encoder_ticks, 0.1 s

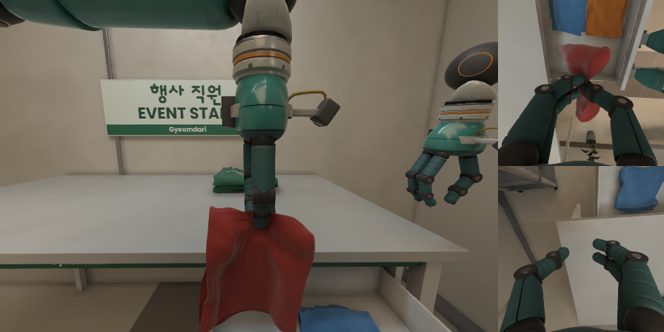R joints 79 85 -55 97 90 -84 -57, 520 -386 908, 10 0 -99, 1 100 0, 35, tips 0 -27 146, 12 25 147, -12 25 147. L joints 116 40 -79 112 -84 84 -83, 386 -14 934, 4 -1 -100, -100 1 -4, 0, tips 0 8 145, 12 -1 146, -12 -4 146. Torso joints 426. Base. Head 0 9. Camera 195 0 1019, 99 0 -15, 0 -100 0
2945,3018,1424,3156,3077,1092,1394,35,0,-27,146,12,25,147,-12,25,147,3367,2500,1154,3327,1094,3009,1106,0,0,8,145,12,-1,146,-12,-4,146,426,0,0,2048,2048,2146

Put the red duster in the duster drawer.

2945,3018,1424,3155,3077,1092,1394,35,0,-26,146,12,25,147,-12,25,147,3365,2499,1153,3325,1093,3008,1104,0,0,-18,129,12,17,135,-12,17,135,426,0,0,2048,2046,2146
